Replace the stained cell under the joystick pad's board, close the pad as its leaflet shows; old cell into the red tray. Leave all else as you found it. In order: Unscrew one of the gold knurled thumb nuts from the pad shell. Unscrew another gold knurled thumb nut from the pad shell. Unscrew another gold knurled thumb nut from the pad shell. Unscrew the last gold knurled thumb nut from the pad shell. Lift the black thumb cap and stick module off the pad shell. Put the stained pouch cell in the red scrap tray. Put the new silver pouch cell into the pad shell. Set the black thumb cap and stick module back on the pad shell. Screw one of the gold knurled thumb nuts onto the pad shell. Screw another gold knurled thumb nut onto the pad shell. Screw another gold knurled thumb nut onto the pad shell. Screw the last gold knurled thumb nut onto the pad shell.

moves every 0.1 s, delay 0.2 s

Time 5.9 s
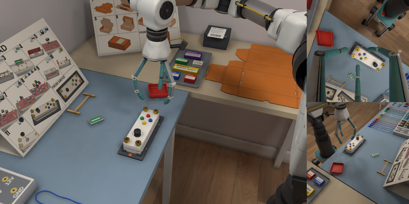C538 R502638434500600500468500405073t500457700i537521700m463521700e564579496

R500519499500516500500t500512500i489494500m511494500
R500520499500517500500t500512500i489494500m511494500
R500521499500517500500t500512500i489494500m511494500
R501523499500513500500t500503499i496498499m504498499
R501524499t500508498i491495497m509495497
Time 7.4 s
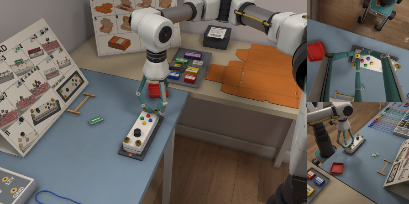C538 R502655434500600500444500417016t500485699i512507699m488507699e565586497

Rt500505498i494496498m506496498
Rt500509496i489493495m511493495
Rt500510496i487493495m513492495
Ri488493495m512493495
hold
Ri490492495
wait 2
R501498499501475500500
R501498499501450500500
R501498499500429500500e502498501
R500498499500420500500
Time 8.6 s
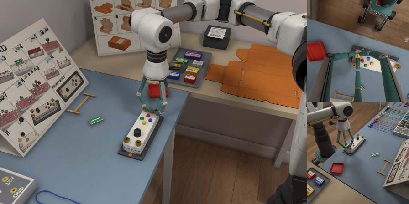C538 R502655434500600500453500412012t500486699i510506698m489506699e565587497

R500498499500417500500
R500499498500415501500
R500499498500414501500
R500499498500414500500e502498502
R500498499500414500500
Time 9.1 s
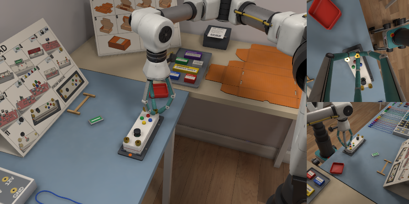C538 R502655434500600500552500415012t500486699i510506699m490506699e565586497

R500498498500415500500m510492495
R500498498500415500500
R500499498500414501500e503499501
R500499498500414501500
R500499498500414501500
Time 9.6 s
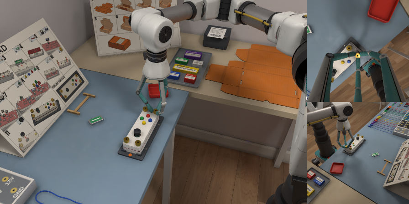C538 R502655435500600500598500521012t500487698i511507699m491507698e565585497

R500499498500414500500
R500499498500414500500
R501498497500414500500e502498501
R501498497500415500500
R501498497500415500500
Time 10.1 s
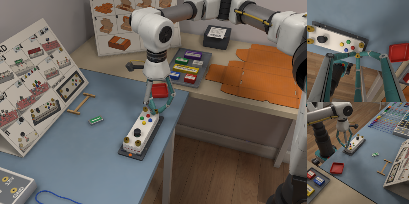C538 R502655435500600500534500594012t500487698i511507698m489507698e565585497

R501499498500414500500
R501499498500414500500
R501499498500414500500t500507498m513491495e502499501
R501498498500414500500
R501498499500418500500t500506498i492494497m510493496
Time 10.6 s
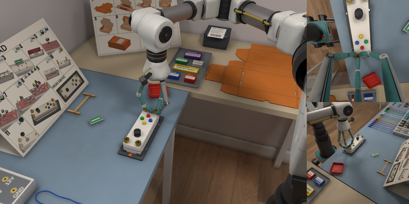C538 R502655434500600500430500571012t500487698i510506698m489506699e565585497

R501498499500439500500t500502499i497498499m503498499
R501498499500467500500t500499500i501500500m500501500
R501497499500508500500t500499500i502501500m499501500
R500496499500543500500t500499500i502501500m499501500
R500496499500567500500t500498500i502501500m499501500e502498501
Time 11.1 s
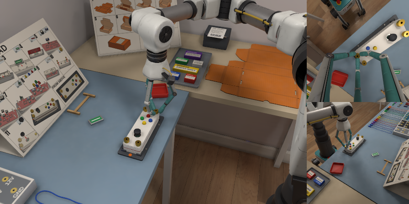C538 R502654434500600500400500496015t500486699i511507699m487507699e565585497

R500497499500579500500e502498501
R500497499500583500500t500499500
R501498499500585500500m499500500
R501498499500585499500t500499500i502501500m498501500
R501499499500585500500e502501501
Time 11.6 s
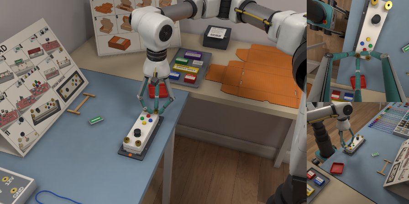C538 R502654434500600500433500574019t500484699i513508699m486508699e565584497

R500499499500585500500t500498501i502501501
R500499498500586500500
R500498499500586500500i501500501
R501498499500586500500e502500501
R501498499500585500500
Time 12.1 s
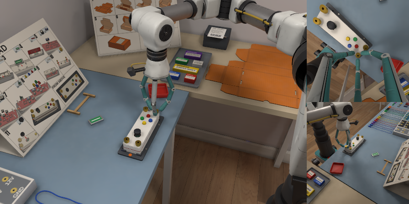C538 R502654434500600500537500593024t500482699i516509700m484509699e565585497

R501498498500585500500
R500499498500585500500
R500499498500585499500e500500500
R500499499500586499500
R501498499500586499500
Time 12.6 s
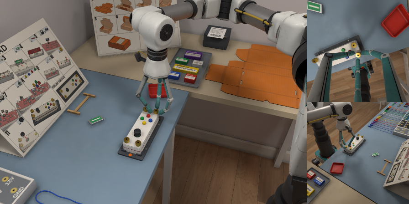C538 R502653434499600500600501507024t500481700i516509700m484509699e565585497

R501498499500586500500
R501499499501585500500
R500499499501585500500e501500500
R500500499500585500500
R500500498500586500500
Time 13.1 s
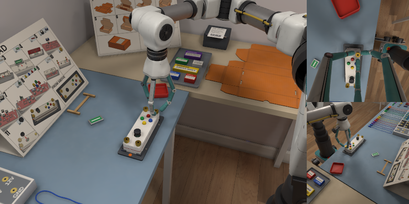C538 R502653434500600500550500413024t500481700i516509700m484509699e565585497

R501501498500582500500t500503500i497498500m502499500
R501502499500561500500t500505500i495497500m504498500
R501502499500537500500t500505500i495497500
R501501499500517500500t500504500i496498500m504498500
R501500499500503500500t500503499i497498498m502499499
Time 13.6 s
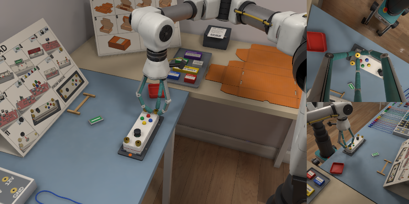C538 R502654434500600500450500414016t500485700i512507700m487507699e565586497

R500500498500478500500t500506497i491495496m507496497e501498501
R500500498500452500500t500510496i487492494m512493495
R500499498500431500500t500511496i486492495
R500499498500421500500t500508498i490493496m510496497
R500499499500417500500t500507498i492493497m509498497
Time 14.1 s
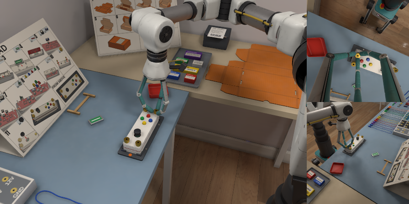C538 R502654434500600500469500405013t500487699i510507699m488505698e565585497

R500499499500415500500t500508497i491492496m511497496e502498501
R501499499500415500500t500510497i489491495m512496496
R501499499500414500500i488491495
R501499498500414500500
R500499498500414501500
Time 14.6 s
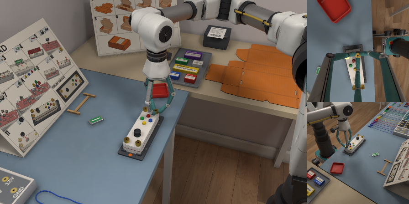C538 R502654434500600500570500428012t500487699i511506699m489506698e565585497

R500499498500414501500m512496496e502498501
R500499498500415501500
R500499499500415500500
R500499499500415500500
R500499499500414500500
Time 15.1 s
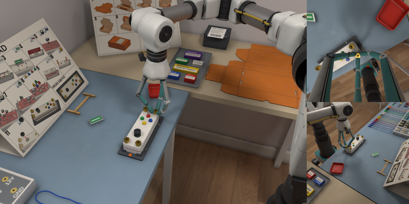C538 R502654434500600500595500532012t500488699i511507699m489506698e565585497

R501499499500414500500e503499501
R501499499500414501500
R500499498500414501500
R500499498500414500500t500508497i487489494m513495495
R500499498500414500500
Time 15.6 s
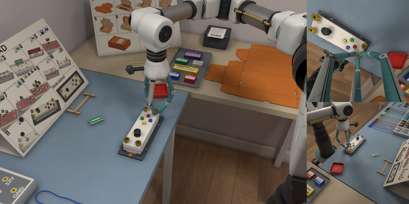C538 R502654434500600500512500599012t500488699i511507699m489506698e565584497

R500499498500415500500e501499501
R500499498500415500500
R500499498500415500500
R500499498500418500500t500506498i491492496m510497497
R501499498500438500500t500502499i497497499m504499499
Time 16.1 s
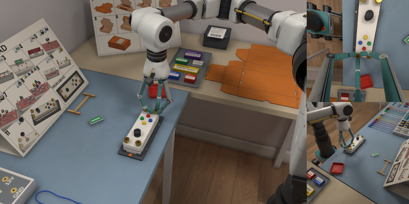C538 R502654435500600500416500555012t500488698i510507699m489506698e565584497

R501498498500462500500t500500499i501500500m499500500
Rt500499500i502501500m499501500
Rt500499500i502501500m499501500
Rt500498500i502501500m499501500
Rt500498500i502501500m499501500
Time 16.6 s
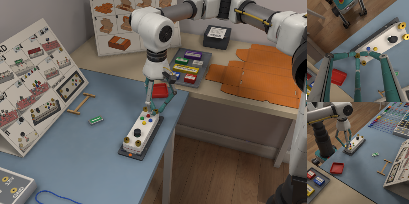C538 R502654434500600500400500492016t500486698i512508699m486507699e565584497

hold
Ri502501500
R500499499500504500500t500498501i502501500m499501500
R500498499500525500500e502498501
R500497499500549500500t500498501m499501500
R500497499500569500500i501500500
